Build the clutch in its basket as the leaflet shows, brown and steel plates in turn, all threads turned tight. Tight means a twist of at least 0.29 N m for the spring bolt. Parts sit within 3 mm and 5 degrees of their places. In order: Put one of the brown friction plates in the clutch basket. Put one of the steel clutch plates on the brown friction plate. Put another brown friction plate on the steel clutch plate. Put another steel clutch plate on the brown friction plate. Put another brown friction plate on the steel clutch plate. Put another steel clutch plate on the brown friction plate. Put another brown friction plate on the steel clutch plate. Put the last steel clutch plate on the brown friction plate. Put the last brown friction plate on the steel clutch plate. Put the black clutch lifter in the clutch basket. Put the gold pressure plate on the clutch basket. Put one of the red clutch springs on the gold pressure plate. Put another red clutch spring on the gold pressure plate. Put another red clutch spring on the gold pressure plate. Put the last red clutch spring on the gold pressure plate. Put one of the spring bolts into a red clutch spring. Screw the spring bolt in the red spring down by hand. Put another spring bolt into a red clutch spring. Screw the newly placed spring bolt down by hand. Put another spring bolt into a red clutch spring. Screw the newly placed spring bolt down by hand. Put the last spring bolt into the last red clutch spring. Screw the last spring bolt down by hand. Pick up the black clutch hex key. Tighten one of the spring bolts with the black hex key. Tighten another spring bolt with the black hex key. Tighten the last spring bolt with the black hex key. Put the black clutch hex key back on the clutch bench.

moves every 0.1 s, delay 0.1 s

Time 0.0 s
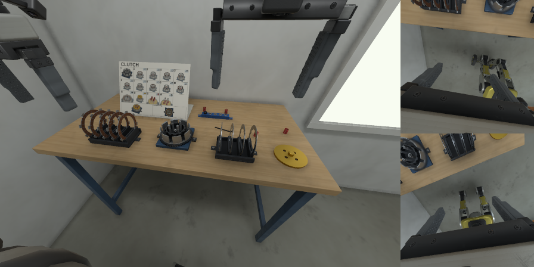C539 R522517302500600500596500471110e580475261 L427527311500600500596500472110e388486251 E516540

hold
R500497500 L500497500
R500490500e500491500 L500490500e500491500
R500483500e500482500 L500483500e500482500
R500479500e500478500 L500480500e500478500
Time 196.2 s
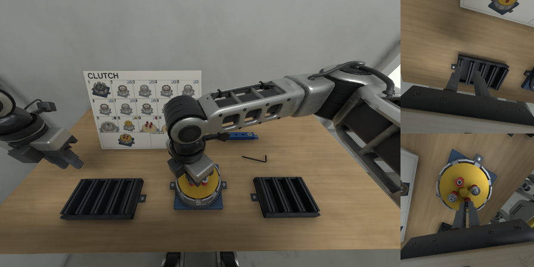C547 R495587293500600500560500420007e565529309 L411582300500600500600500500030e371527240 E500547

R500502500500503500500
hold
hold
R500502500500500500510
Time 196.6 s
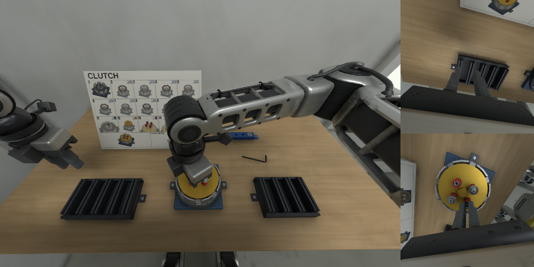C547 R495587293500600500556500417007e565530309 L411582300500600500600500500030e371527240 E500547

R500502500500500500508
hold
hold
R500499500
R500493500
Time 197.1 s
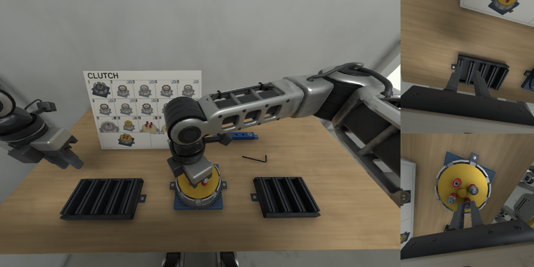C547 R495588293500600500556500417015e565530309 L411582300500600500600500500030e371527240 E500547

R502486501500498500500
R510483509500484500500
R519485519500469500500
R528495529500459500500
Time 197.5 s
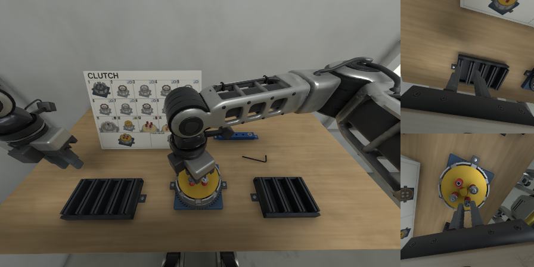C547 R498582295500600500568500427015e571527308 L411582300500600500600500500030e371527240 E500547

R534507534500453499500
R537513535500451499500
R537514536500451499500
R536514536500450499500
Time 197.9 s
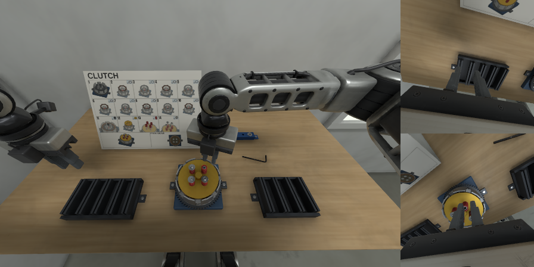C547 R512585309500600500599500485015e586529303 L411582300500600500600500500030e371527240 E500547

R536514536500450500500e524503488
R536513536500450500500e523500488
R537513535500451499500e519502489
R536513535501451499500e516503490
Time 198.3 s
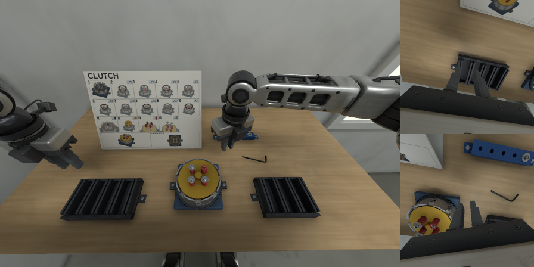C547 R526590323500600499588501547015e594530299 L411582300500600500600500500030e371527240 E500547

R536513536501450500500e511501493
R536514536500450500500
R536513536500450500500
R535513535500451499500
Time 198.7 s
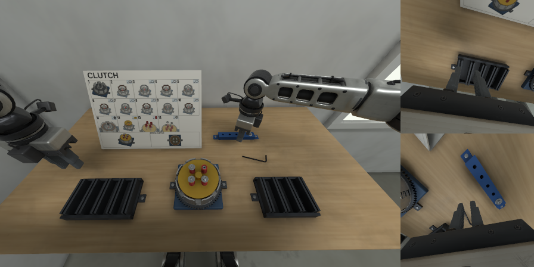C547 R543596340500600500526501596015e599531295 L411581300500600500600500500030e371527240 E500547

R532511531501456499500
R526509526501463500500
R516506516500477500500
hold
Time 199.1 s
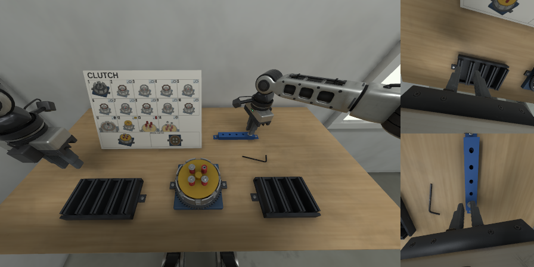C547 R556601352500600500469500595015e598534296 L411581300500600500600500500030e371527240 E500547

hold
R499499500501500500500
R500500500
hold
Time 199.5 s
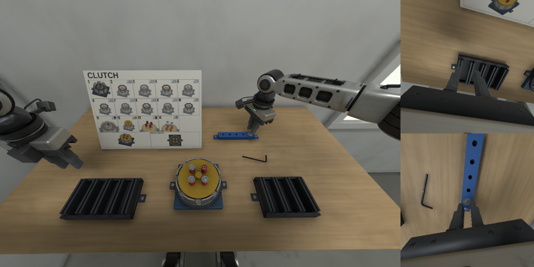C547 R556601353500600500465500594015e598534296 L411582300500600500600500500030e371527240 E500547

R500508499
R500517500
R500515500500499500500
R500507500500499500484
